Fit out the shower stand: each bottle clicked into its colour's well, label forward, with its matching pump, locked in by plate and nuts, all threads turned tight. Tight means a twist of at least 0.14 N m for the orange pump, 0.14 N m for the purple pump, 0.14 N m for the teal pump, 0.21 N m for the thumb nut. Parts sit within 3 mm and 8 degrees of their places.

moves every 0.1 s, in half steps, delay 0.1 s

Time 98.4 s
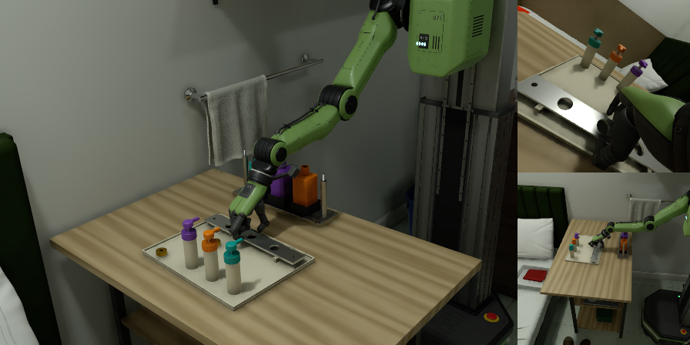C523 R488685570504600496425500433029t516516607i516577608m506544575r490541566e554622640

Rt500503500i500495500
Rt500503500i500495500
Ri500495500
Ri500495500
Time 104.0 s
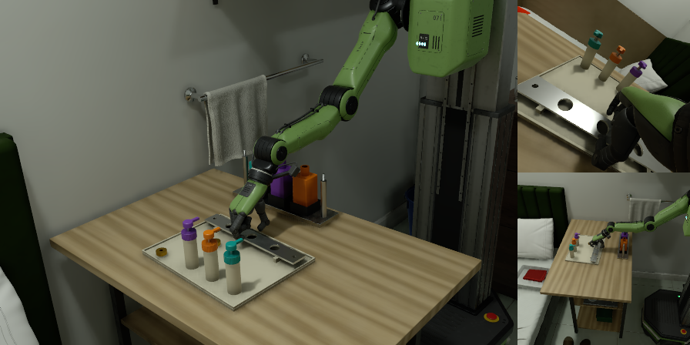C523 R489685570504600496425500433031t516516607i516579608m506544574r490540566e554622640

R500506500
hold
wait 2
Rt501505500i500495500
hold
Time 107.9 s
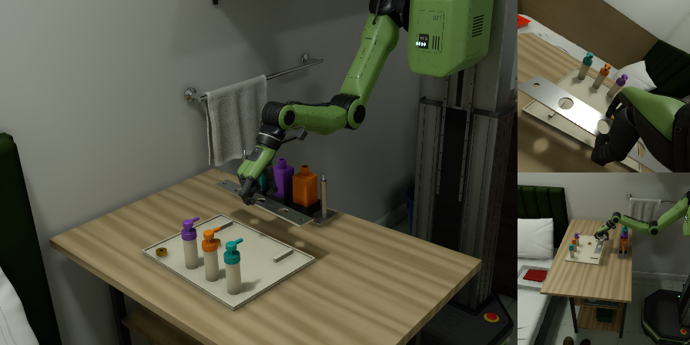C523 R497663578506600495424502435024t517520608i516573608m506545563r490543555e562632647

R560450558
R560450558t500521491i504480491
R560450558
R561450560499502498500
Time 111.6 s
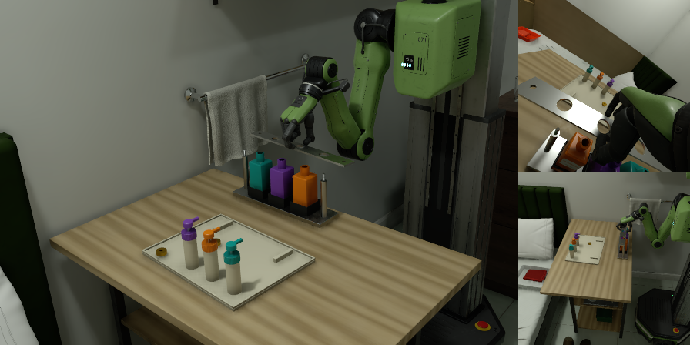C523 R523641607496599490426490433024t517520607i518573608m506545563r490543555e570657653

B499500521
B500500528
B500500535
B500500542
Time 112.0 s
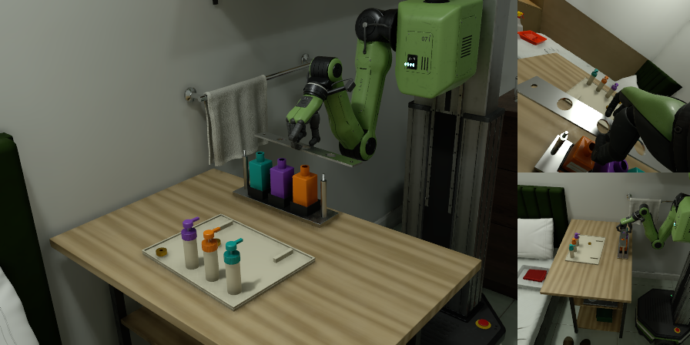C523 R527641602496599489430490429024t517520608i518573608m506545563r490543555e571657651

R502498499 B500500548
B500500554
B500500559
B500500564
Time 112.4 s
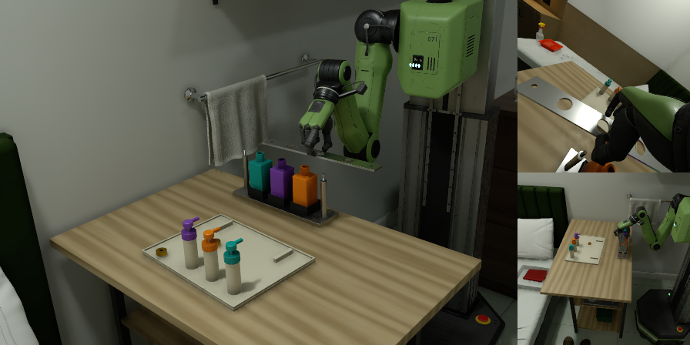C523 R535640589498599489440490420024t517520608i518573608m506545563r490543555e572657643

B500500569
R502498499 B500500573
B500500577
B500500580
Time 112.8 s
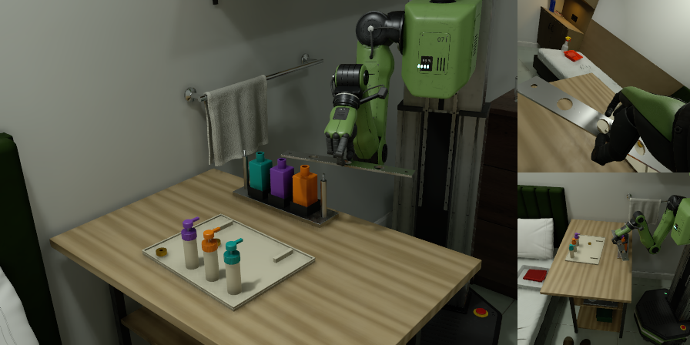C523 R550640571500599489457490410024t517520608i518573608m506545563r490543555e576657631

B500500584
B500500586
B500500588
B500500589
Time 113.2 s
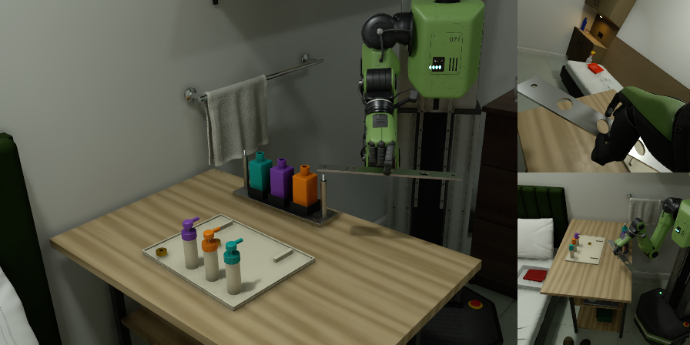C523 R572640555503599489479490403024t517520608i518573608m506545563r490543555e583657619

R503500501498498501500 B500500589
B500500589
R500498500500500500500 B500500589
R500498500 B500500588
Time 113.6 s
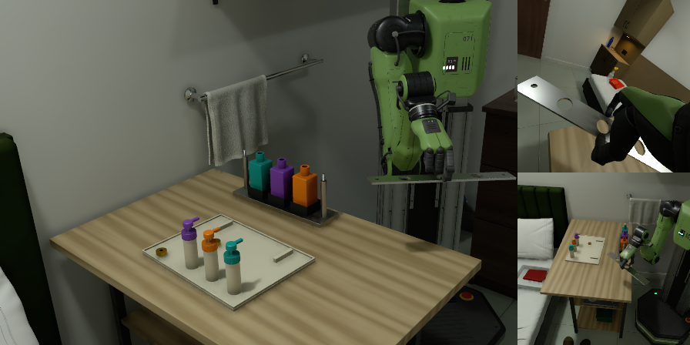C523 R600641544505599489506489401024t517520608i518573608m506545563r490543555e594657609

B500500586
B500500584
B500500581
B500500577
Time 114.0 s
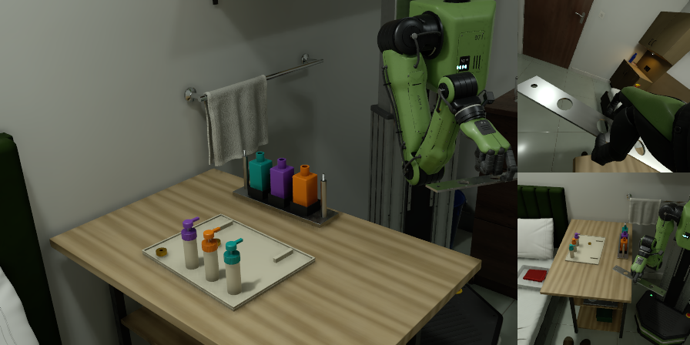C523 R628641540508599491530489405024t517520608i518573608m506545563r490543555e607657602

R500498500 B500500573
B500500569
B500500564
B500500559
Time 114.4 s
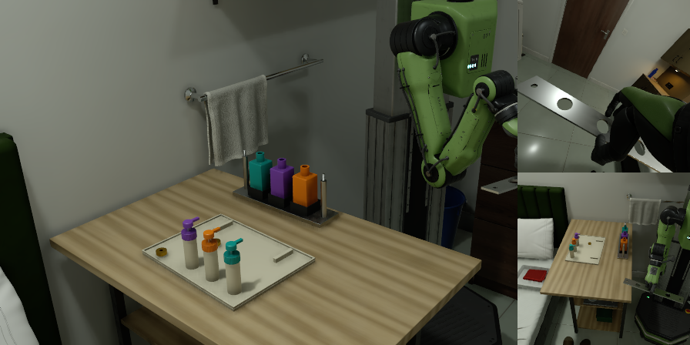C523 R653640542509599493549489414024t517520608i518573608m506545563r490543555e619657598

B500500553
B500500547
R498498501 B500500542
B500500535
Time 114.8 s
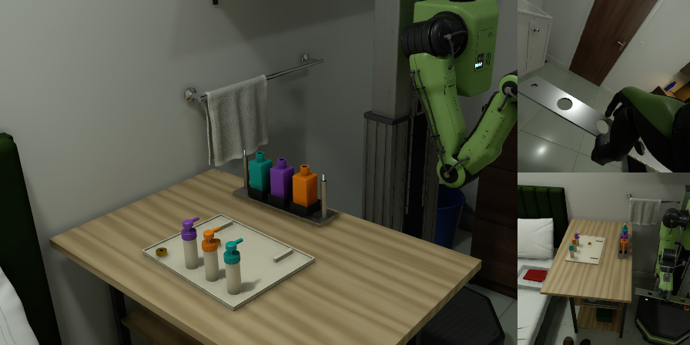C523 R671640547510599495562489422024t517520608i518573608m506545563r490543555e628657597

B500500528
B500500521
B500500514
R498500501 B500500507
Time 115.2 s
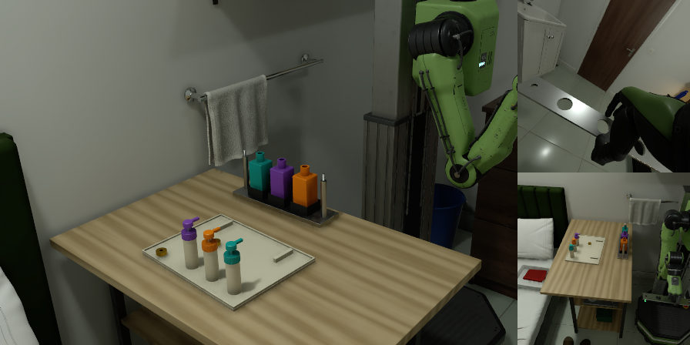C523 R680640551511599496569489428024t518520608i518573608m506545563r490543555e633657597

B494500502
B481500500
B465500499
B452500499
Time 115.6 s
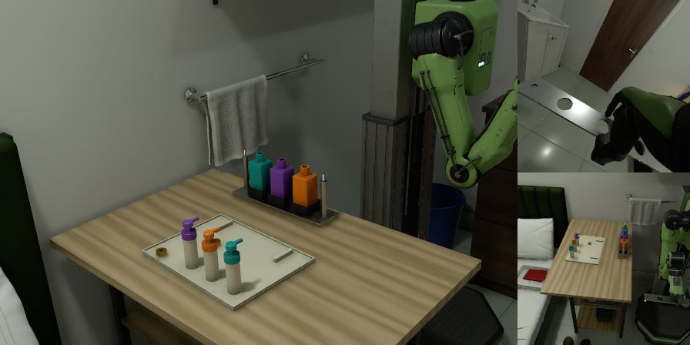C523 R680641553510599496569490429024t518520608i518573608m506545563r490543555e631657599

B446500500
B446500500
R501500497 B453500500
R503500497500500500500 B466500500
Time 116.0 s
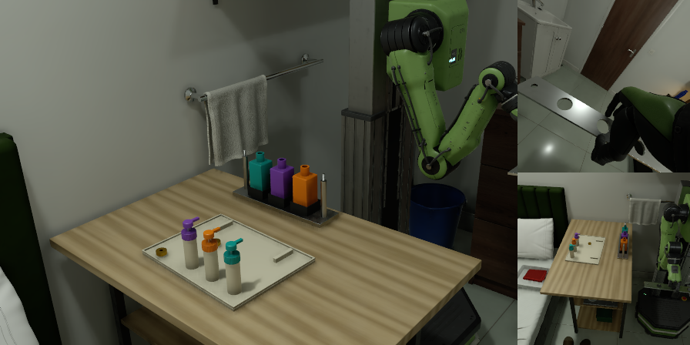C523 R664640569511599495569489429024t518520608i518573608m506545563r490543555e617657614

B483500500
B496500498
B502500492
B502500483
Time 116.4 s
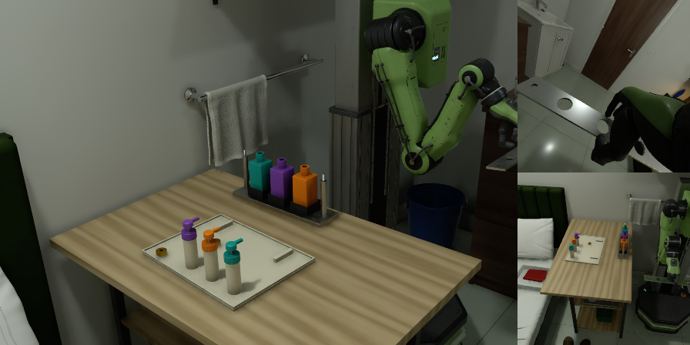C523 R658640576511599495569489429024t518520608i518573608m506545563r490543555e611657621

B500500474
R494496502 B500500467
R496498501 B500500460
B500500453
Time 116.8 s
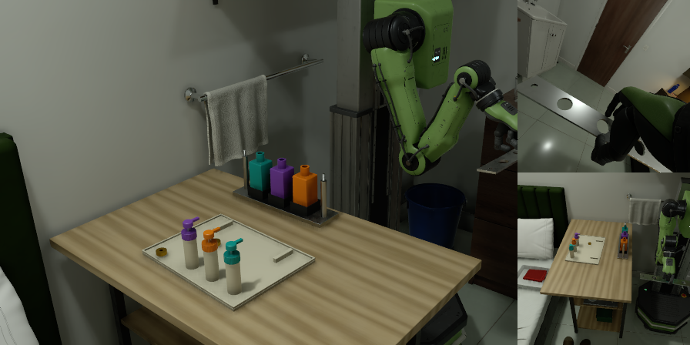C523 R651640572510599495564489424024t518520608i518573608m506545563r490543555e607657620

B500500447
B500500441
R498498501 B500500435
R500500500500502500500 B500500430
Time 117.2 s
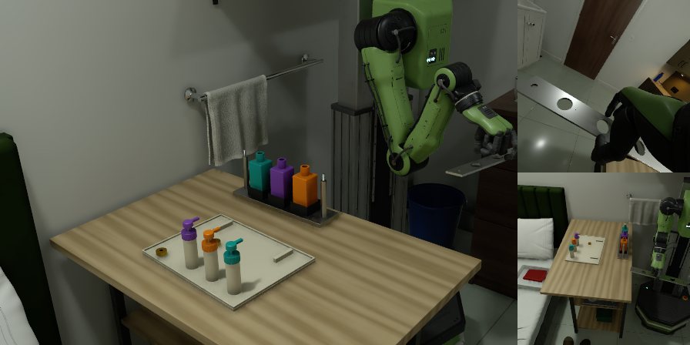C523 R635640567509599493553489416024t518520608i518573608m506545563r490543555e598657621

B500500426
R498498501 B500500422
B500500418
B500500415
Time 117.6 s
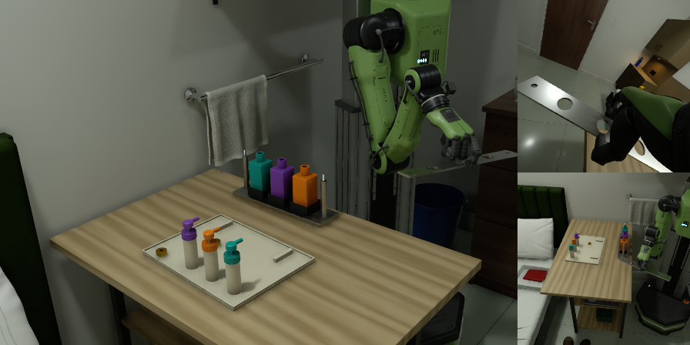C523 R611641564508599492533489406024t518520608i518573608m506545563r490543555e586658624

B500500413
B500500412
B500500411
B500500412
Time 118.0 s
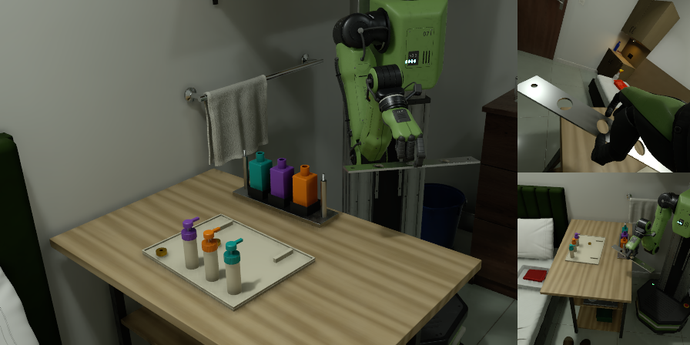C523 R582640566506599490509489401024t518520608i518573608m506545563r490543555e573657631

B500500413
B500500414
B500500415
B500500418
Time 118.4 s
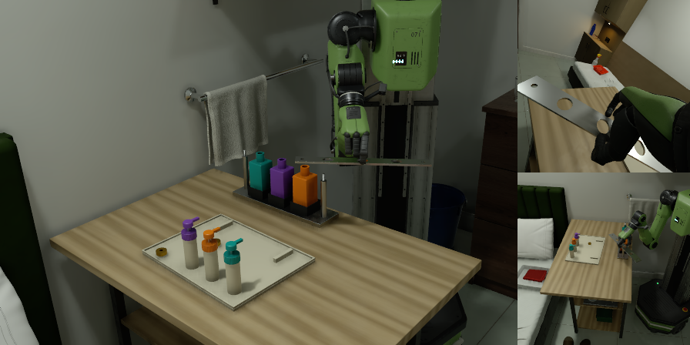C523 R555640576503599489484489402024t518520608i518573608m506545563r490543555e562657641

B500500422
B500500427
B500500432
B500500437
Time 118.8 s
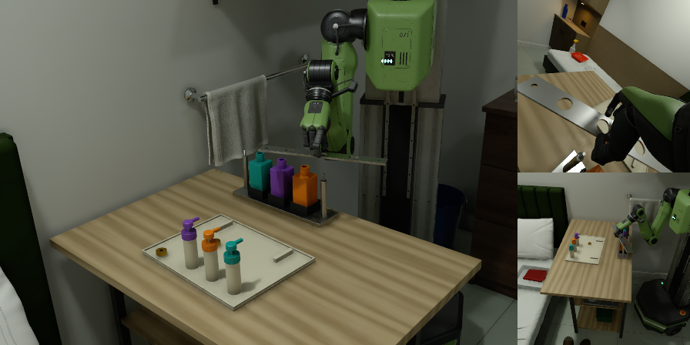C523 R533640591500599488462489408024t518520608i518573608m506545563r490543555e555657653

B500500443
B500500449
B500500455
R501500497 B500500462
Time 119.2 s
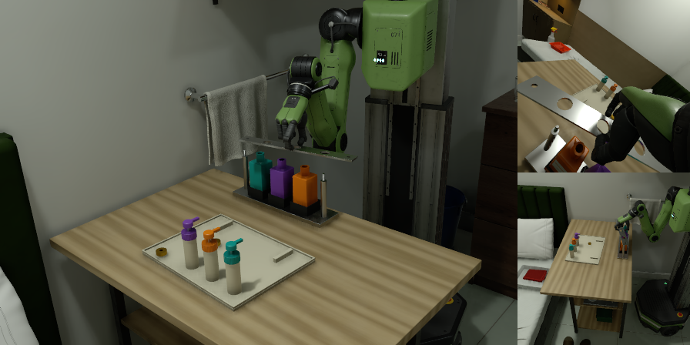C523 R519640605498599488447489416024t518520608i518573608m506545563r490543555e551657662

B500500470
B500500478
B500500486
R502498499500498500500 B500500493
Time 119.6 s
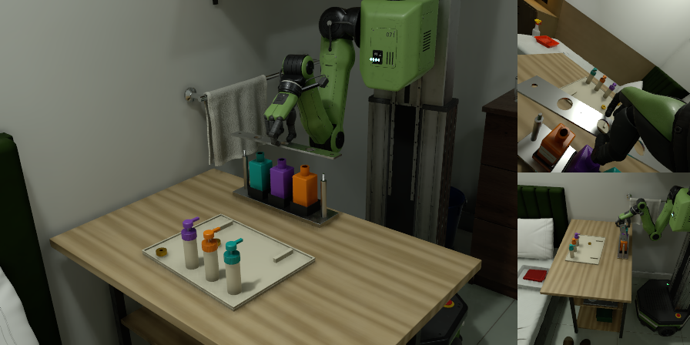C523 R512641613497599489440489421024t518520608i518573608m506545563r490543555e550657667

hold
R502498499500500500500
R500498500
hold
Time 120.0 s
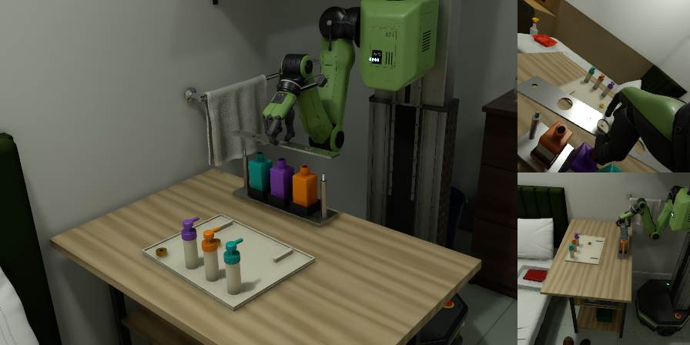C523 R512640614497599489439489421024t518520608i518573608m506545563r490543555e550657668

hold
R495516498502506495500
R492532501504512490500
R493544520507514491500
R497544542510514492500
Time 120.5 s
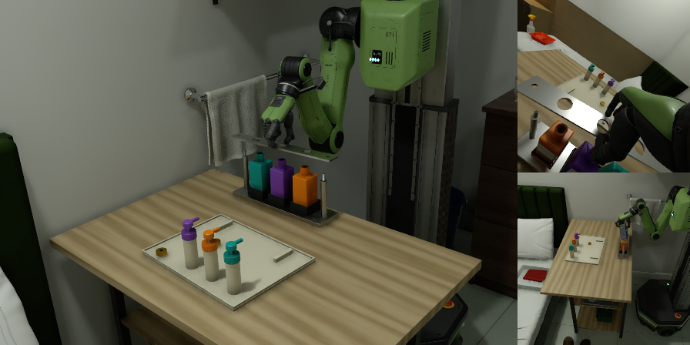C523 R511644614500600490436493424024t518520608i518573608m506545563r490543555e550658669

R506538541508512493500
R509528527502510495500
R507516512
hold
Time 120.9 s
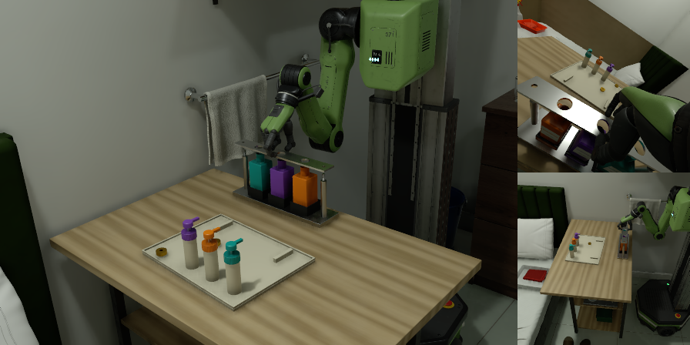C523 R512652621505600494429500430024t518520608i518573608m506545563r490543555e552660679

hold
hold
R500502500502500499500
R500504500
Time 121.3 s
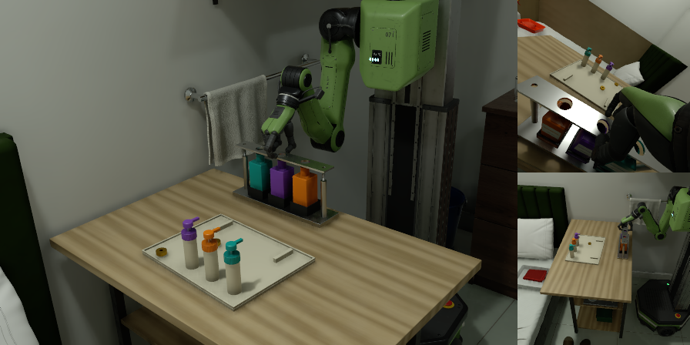C523 R512652622505600494429499430024t518520608i518573608m506545563r490543555e552661680

R500508500
R500510500
R500512500
R500514500
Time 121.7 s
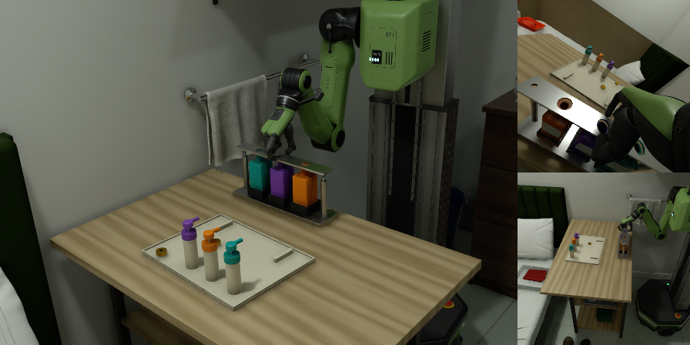C523 R512654622505600495429500430024t518520608i518573608m506545563r490543555e553661681

R500514500
R500510500
R500508500
R500504500
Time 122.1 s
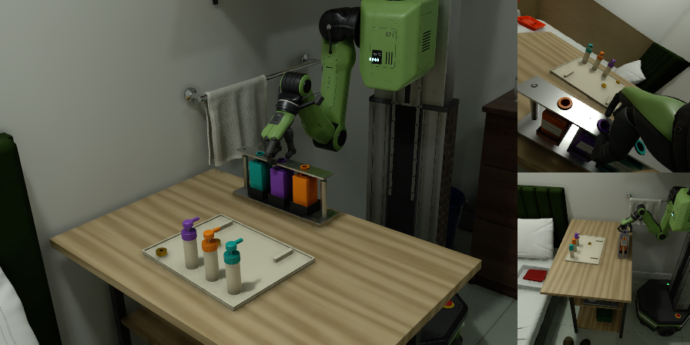C523 R512657622505600495429500430024t518520608i518573608m506545563r490543555e554661683

R500502500
hold
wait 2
R502502499
R502504499
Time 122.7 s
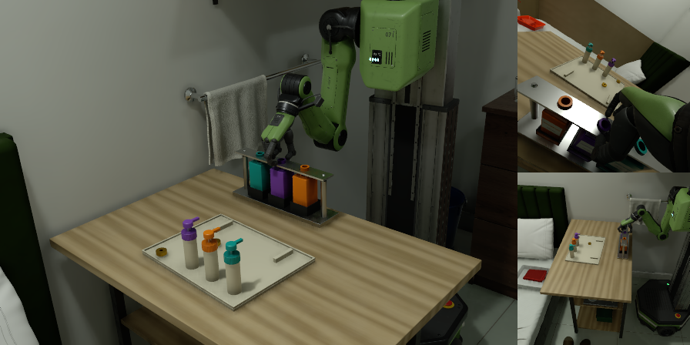C523 R512658622505600495429500430024t518520608i518573608m506545563r490543555e555661684

R502508499
R500510500
R500510500
R501506502
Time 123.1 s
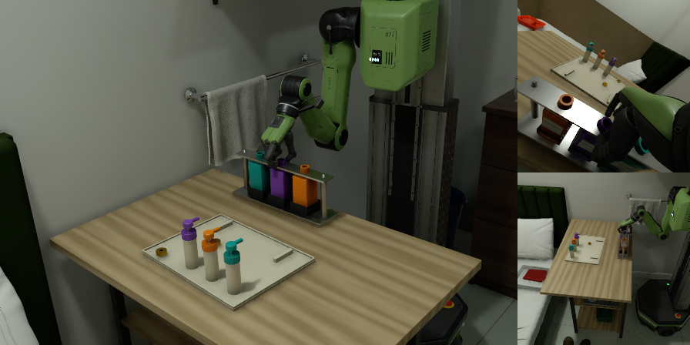C523 R512660622505600495429500430024t518520608i518573608m506545563r490543555e556662685

hold
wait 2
R499500498t501511497i501489496
Rt501500500i500499500
Rt500498500i500502500
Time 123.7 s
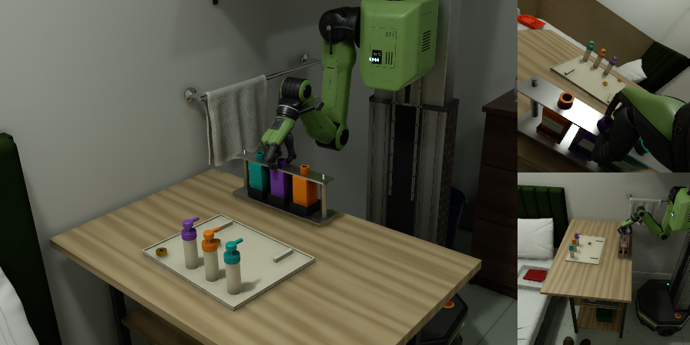C523 R512661622505600495429500430024t518520608i518573608m506545563r490543555e557662686

Rt499497500i500503500
Rt499496500i500505500
Rt498492504i498508505m500499505r500498504
Rt498494504m500498507r500497506
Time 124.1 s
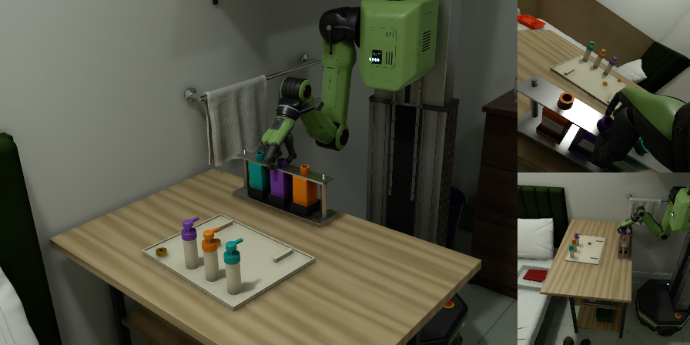C523 R512660622505600495429500430029t517516608i518577609m506545563r490543555e557662686

Rm500498508r500497507
Rt499499502m500500506r500499506
Ri499500500m500501504r500501505
Rm500501504r500501503
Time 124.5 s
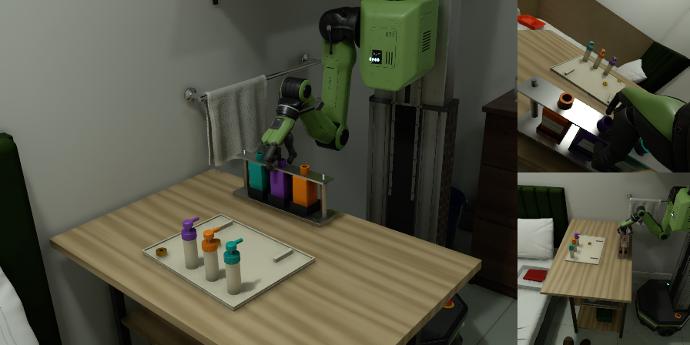C523 R512660622505600495429500430036t515511612i516583613m506543571r490539564e556662686

hold
Rm500501504
Rm500501504
Rm500501505
R500490500
R500466500
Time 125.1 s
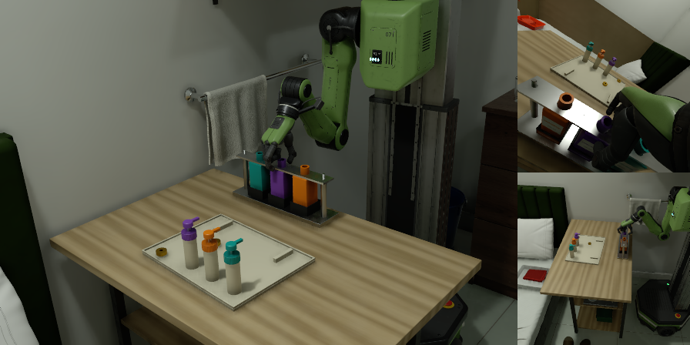C523 R512660622505600495429500430036t515511613i515583613m506543574r490540566e556662686

R499448498501498502500m500501501
R499444496501492504500m500500498
R500456496502492506500
R499478498
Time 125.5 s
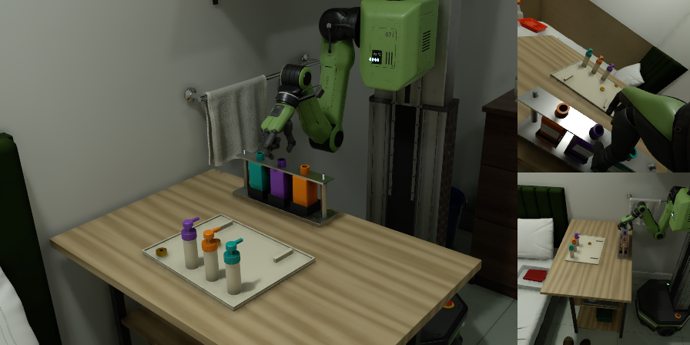C523 R512650622503600496431499428037t515511613i515583613m506544576r490540566e551660679

R500494500m500500499
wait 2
Ri500501501
Rt501495505i501506507m499500511
Rt501487510i503515511m498514534
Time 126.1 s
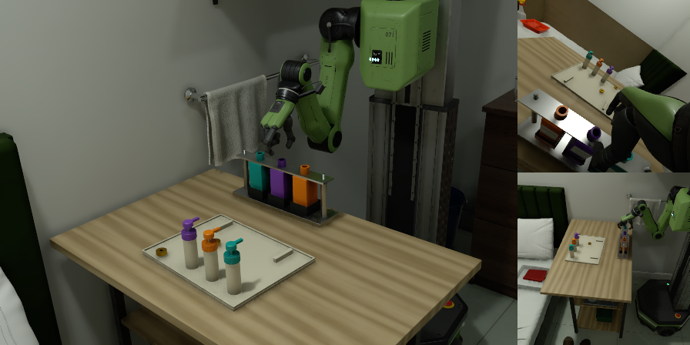C523 R511648622503600496431499427037t515511613i515583614m506544574r490540566e549660676

Rt500481510i507519509m499544547
Rt500482505i506515503m501558537
Ri506506500m502541516
Rt499496499i503502500m502525502
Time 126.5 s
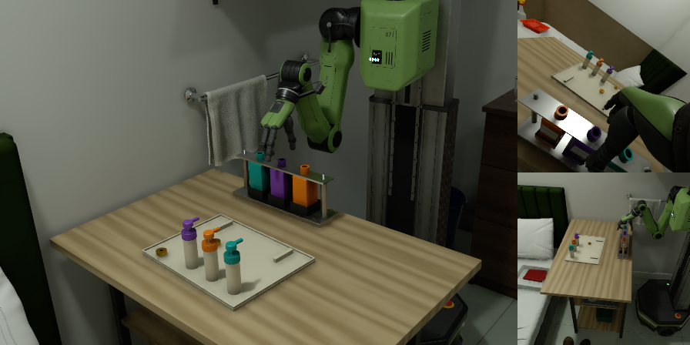C523 R511648622503600496431499427086t516492624i521604625m505582623r490540566e549660676

hold
hold
R487494494501492508500t500512501i500488501m500489499
R472486490505484517500t500517501i500485501m500488500
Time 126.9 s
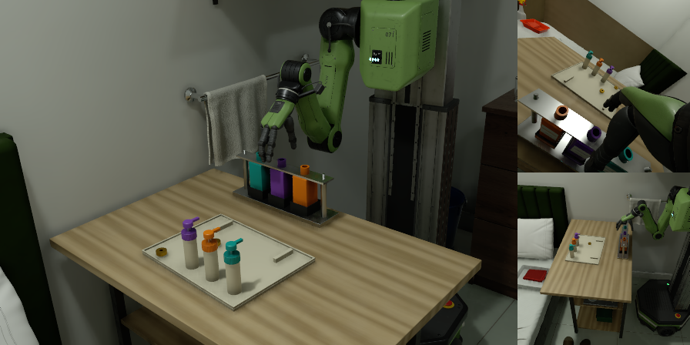C523 R512648622503600496431499427096t515488623i524606624m507606625r490540566e550660676

R453480491509476529500t500515501i500487500m500488500
R442476495517470536500t500513500i500489500m500488500
R442478512522470539500t500507500i500494500m500488500
R453478527525472535500t500506500i500494500m500495500
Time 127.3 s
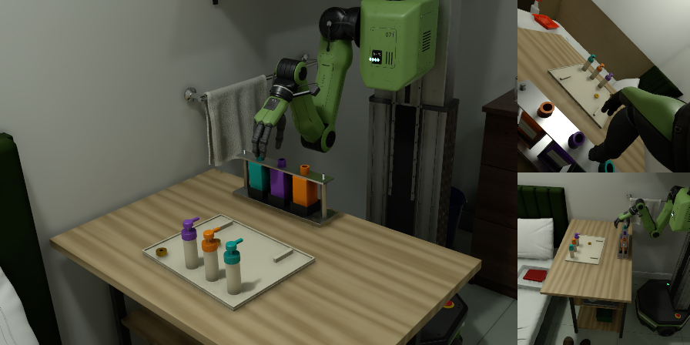C523 R502645620484599502445493417069t515506624i524589625m507591625r490540566e543658675

R475478534519480527500i500495500m500495500
R492480529513488516500t500509500r500500499
R502488516t500501500r500500501
Rt500509499i500495500m500495499r500500499
